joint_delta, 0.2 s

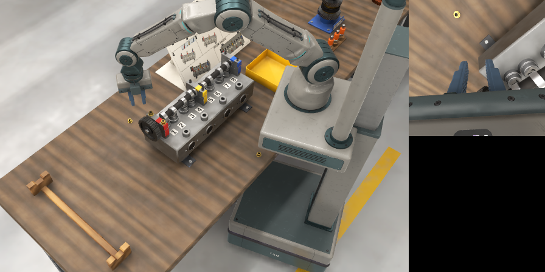R joints -34 45 -16 82 14 55 72, 602 243 189, -1 -1 -100, -85 -53 1, 27. Torso joints 593. Base. Camera 25 1101 1312, 22 -57 -80, -93 -36 0

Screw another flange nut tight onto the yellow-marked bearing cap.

R556554551452465484318500 B500500500
